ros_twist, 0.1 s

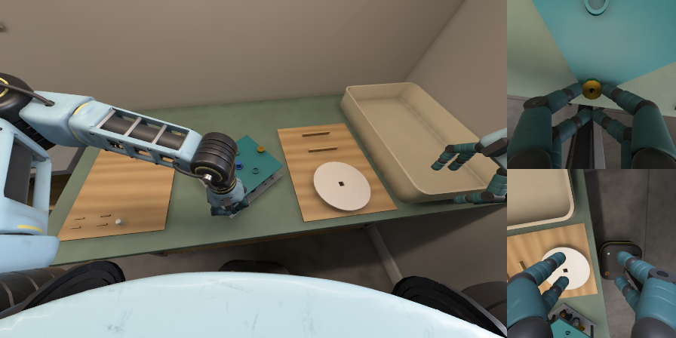R 315 -422 1038, 0 -1 -100, -100 -1 0, 63, tips 19 -40 131, 19 40 131, -19 40 131, -19 -40 131. L 294 75 897, 0 0 -100, 31 -95 0, 20, tips 19 18 130, 19 -18 131, -19 -7 127, -19 7 127. Base. Camera 123 1 1349, 55 2 -84, 4 -100 0

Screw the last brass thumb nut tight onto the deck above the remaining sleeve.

right_twist: {linear: {x: 0.000, y: 0.000, z: 0.000}, angular: {x: 0.00, y: 0.00, z: 0.00}}
right_gripper: {position: 0.064}
right_thumb: {thumb_x: 0.000, thumb_y: 0.000, thumb_z: 0.000}
right_index: {index_x: 0.000, index_y: 0.000, index_z: 0.000}
right_middle: {middle_x: 0.000, middle_y: 0.000, middle_z: 0.000}
right_ring: {ring_x: 0.000, ring_y: 0.000, ring_z: 0.000}
left_twist: {linear: {x: 0.008, y: 0.042, z: -0.001}, angular: {x: 0.00, y: 0.01, z: -2.22}}
left_gripper: {position: 0.005}
left_thumb: {thumb_x: 0.000, thumb_y: 0.000, thumb_z: 0.000}
left_index: {index_x: 0.000, index_y: 0.000, index_z: 0.000}
left_middle: {middle_x: 0.000, middle_y: 0.000, middle_z: 0.000}
left_ring: {ring_x: 0.000, ring_y: 0.000, ring_z: 0.000}
cmd_vel: {linear: {x: 0.000, y: 0.000}, angular: {z: 0.00}}
